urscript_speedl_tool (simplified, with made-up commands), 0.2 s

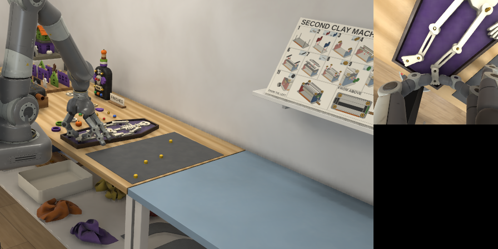R -390 754 1865, 0 100 0, 98 0 -21, 13, tips 0 -20 158, 30 115 165, 0 16 160, -30 111 168. Base. Camera 786, 3 34 94, 100 -7 0

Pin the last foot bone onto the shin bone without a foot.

speedl(in_tool([0.001, 0.000, 0.020, 0.00, 0.00, 0.00]), a=5)
rq_move(255)
set_thumb([0.000, 0.000, 0.000])
set_index([0.000, 0.000, 0.000])
set_middle([0.000, 0.000, 0.000])
set_ring([0.000, 0.000, 0.000])
set_base([0.000, 0.000, 0.00])
